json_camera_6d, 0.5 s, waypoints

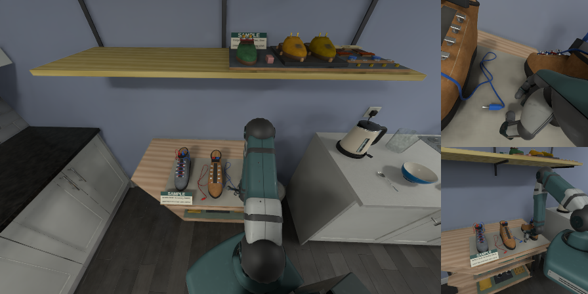R 106 263 973, -29 56 78, 47 -63 62, 18, tips 17 24 106, 17 70 108, 6 43 74. Base. Head -25 44. Camera 900, 0 -73 -69
{"arm": {"position": [0.106, 0.263, 0.973], "rotation": [-0.837, -0.542, 0.078, 0.465, -0.629, 0.623], "gripper": 0.018, "thumb": [0.017, 0.024, 0.106], "index": [0.017, 0.070, 0.108], "middle": [0.006, 0.043, 0.074]}, "base": [0.000, 0.000, 0.000], "head": [-0.443, 0.760]}

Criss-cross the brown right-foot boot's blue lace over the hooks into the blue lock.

{"arm": {"position": [0.082, 0.273, 0.998], "rotation": [-0.991, -0.131, 0.011, 0.101, -0.710, 0.697], "gripper": 0.018, "thumb": [0.017, 0.024, 0.107], "index": [0.017, 0.070, 0.108], "middle": [0.006, 0.044, 0.074]}, "base": [0.000, 0.000, 0.000], "head": [-0.442, 0.760]}
